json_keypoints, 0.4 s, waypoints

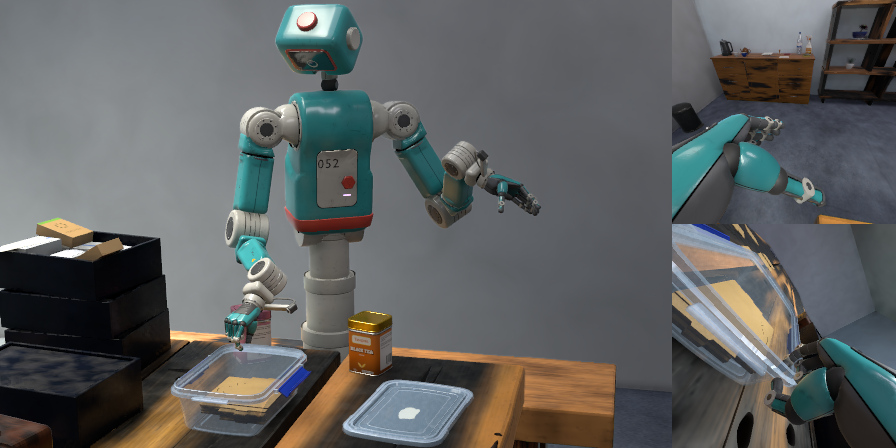R 361 -271 68, 23 -21 -95, 70 -65 31, 2, tips 11 21 71, 13 37 73, 5 29 41, -6 26 38, -14 26 35. L 355 295 297, 77 -3 -63, -2 -100 1, 63, tips 10 8 81, 14 -69 82, 3 -70 83, -8 -70 80, -19 -69 68. Camera 2145 -579 706, -94 26 -22, 27 96 -2
{"right": {"points": [333.6, -245.8, 182.0, 353.0, -264.3, 64.5, 368.3, -278.5, 71.3], "thumb": [10.7, 21.4, 71.0], "index": [12.6, 37.4, 72.8], "middle": [4.6, 29.1, 41.2], "ring": [-6.5, 26.3, 37.9], "little": [-13.9, 26.1, 34.5]}, "left": {"points": [262.2, 298.1, 372.7, 354.1, 253.3, 297.3, 356.0, 336.6, 296.1], "thumb": [9.9, 7.6, 81.3], "index": [13.9, -69.4, 82.1], "middle": [2.6, -69.8, 82.7], "ring": [-8.3, -70.2, 80.2], "little": [-18.6, -68.7, 67.6]}}

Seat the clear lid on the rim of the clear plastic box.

{"right": {"points": [333.9, -245.7, 181.7, 345.4, -257.0, 60.7, 376.4, -285.6, 74.5], "thumb": [9.4, 6.5, 72.0], "index": [10.4, 52.5, 72.8], "middle": [4.7, 29.1, 46.3], "ring": [-6.5, 26.3, 39.9], "little": [-13.9, 26.1, 37.5]}, "left": {"points": [262.3, 298.1, 372.7, 354.2, 253.3, 297.2, 356.1, 336.7, 296.1]}}
